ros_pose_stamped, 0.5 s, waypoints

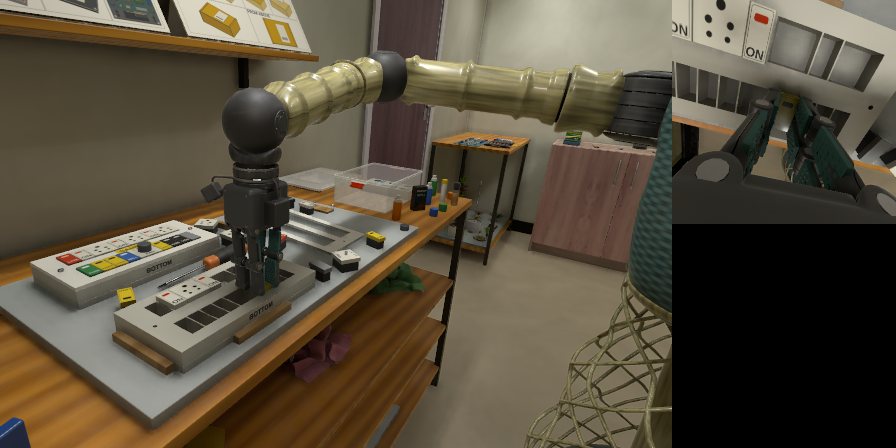R 803 -171 849, 0 0 -100, -73 -68 0, 19. Base. Camera 841 389 1138, -26 -91 -34, -97 25 5
pose: {position: {x: 0.8029, y: -0.1714, z: 0.8488}, orientation: {x: -0.917, y: 0.399, z: -0.001, w: 0.002}}
gripper: {position: 0.0194}
base: {forward: 0.0000, left: 0.0000, turn_left: 0.000}

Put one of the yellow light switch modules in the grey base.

pose: {position: {x: 0.8029, y: -0.1722, z: 0.8497}, orientation: {x: -0.917, y: 0.399, z: 0.001, w: -0.004}}
gripper: {position: 0.0314}
